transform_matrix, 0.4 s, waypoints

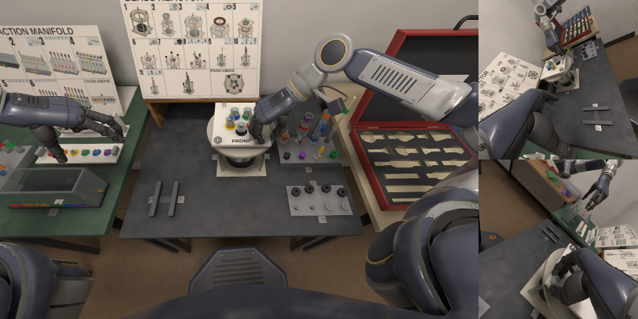R 424 -109 168, 0 0 -100, -10 99 0, 16, tips 15 31 124, 24 61 125, 6 63 125, -10 42 56, -22 42 51. L 368 295 244, 0 -1 -100, -43 90 -1, 96, tips 15 11 123, 24 -105 124, 6 -105 125, -10 -40 66, -22 -39 59. Base. Camera 102 -5 570, 53 -5 -84, -8 -100 0
right matrix: -0.995 -0.104 0.001 0.424 -0.104 0.995 0.002 -0.109 -0.001 0.001 -1.000 0.168; gripper: 0.016; thumb: 0.015 0.031 0.124; index: 0.024 0.061 0.125; middle: 0.006 0.063 0.125; ring: -0.010 0.042 0.056; little: -0.022 0.042 0.051
left matrix: -0.901 -0.435 0.003 0.368 -0.435 0.901 -0.005 0.295 -0.001 -0.006 -1.000 0.244; gripper: 0.096; thumb: 0.015 0.011 0.123; index: 0.024 -0.105 0.124; middle: 0.006 -0.105 0.125; ring: -0.010 -0.040 0.066; little: -0.022 -0.039 0.059
base: 0.000 0.000 0.000

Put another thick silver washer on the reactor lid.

right matrix: -0.995 -0.104 0.001 0.424 -0.104 0.995 0.001 -0.109 -0.001 0.001 -1.000 0.168; gripper: 0.022; thumb: 0.015 0.027 0.124; index: 0.024 0.065 0.125; middle: 0.006 0.067 0.125; ring: -0.010 0.042 0.057; little: -0.021 0.041 0.051
left index: 0.024 -0.105 0.125; ring: -0.010 -0.040 0.065; little: -0.021 -0.039 0.059
